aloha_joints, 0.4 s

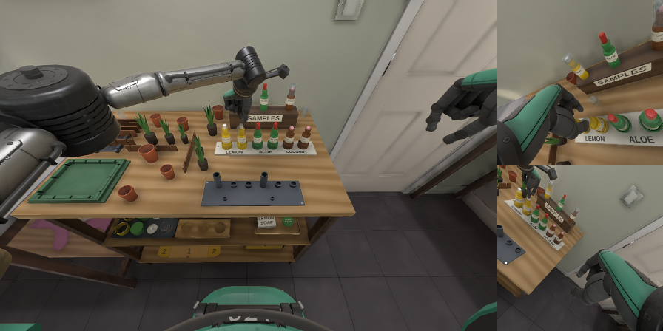R joints 145 102 -108 126 -90 84 -164, 391 -370 271, 0 0 -100, 98 18 0, 10, tips 15 29 125, 15 65 125, 6 43 74, -10 40 66, -21 39 59. L joints 99 11 -95 66 57 -81 82, 647 22 135, 0 1 -100, -92 -38 0, 9, tips 15 -29 125, 15 -64 126, 6 -44 73, -10 -40 66, -21 -39 59. Torso joints 254. Base. Head 0 42. Camera 132 0 464, 66 0 -75, 0 -100 0
[1.732, 0.190, -1.652, 1.160, 1.003, -1.413, 1.424, 0.10, 0.015, -0.029, 0.125, 0.015, -0.064, 0.126, 0.006, -0.044, 0.073, -0.010, -0.040, 0.066, -0.021, -0.039, 0.059, 2.525, 1.779, -1.881, 2.199, -1.572, 1.460, -2.862, 0.11, 0.015, 0.029, 0.125, 0.015, 0.065, 0.125, 0.006, 0.043, 0.074, -0.010, 0.040, 0.066, -0.021, 0.039, 0.059, 0.254, 0.000, 0.000, 0.000, 0.000, 0.733]

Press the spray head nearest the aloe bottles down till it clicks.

[1.720, 0.292, -1.629, 1.245, 1.038, -1.231, 1.147, 0.10, 0.015, -0.030, 0.125, 0.015, -0.064, 0.126, 0.006, -0.044, 0.074, -0.010, -0.040, 0.066, -0.021, -0.039, 0.059, 2.526, 1.778, -1.880, 2.199, -1.572, 1.462, -2.862, 0.11, 0.015, 0.029, 0.125, 0.015, 0.064, 0.125, 0.006, 0.044, 0.074, -0.010, 0.040, 0.066, -0.022, 0.040, 0.059, 0.253, 0.000, 0.000, 0.000, 0.000, 0.733]
